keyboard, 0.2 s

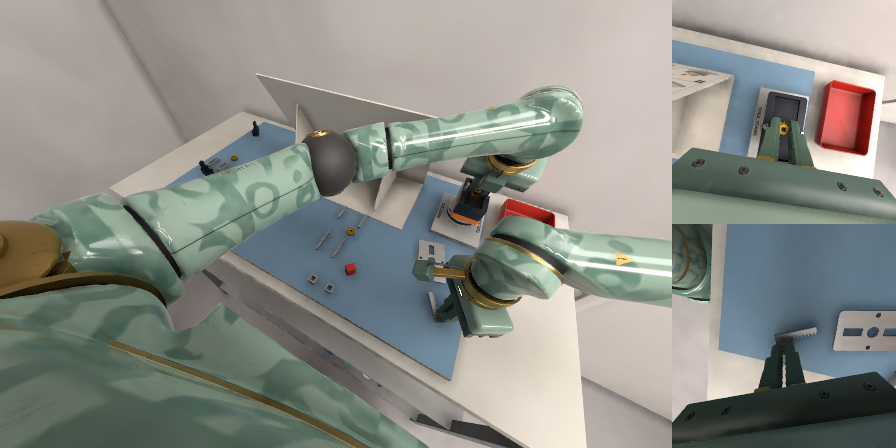R 206 425 124, 0 100 0, 2 0 100, 6. L 316 338 366, 23 90 38, 85 0 -52, 12. Base. Head 30 52. Camera 465, 0 79 62, 100 0 0

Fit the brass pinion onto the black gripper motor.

R> x6 L> a1 f2 w1 x5
